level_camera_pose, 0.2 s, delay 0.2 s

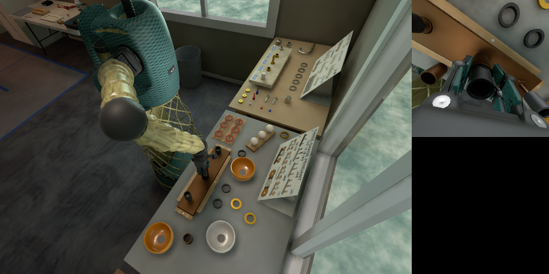R -111 1021 546, 0 100 0, -24 0 -97, 43. Base. Camera 1144, -8 80 60, 100 10 0
R472755387500600500476500403043 B500500500

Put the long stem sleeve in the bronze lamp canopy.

R472755386500600500476500403060
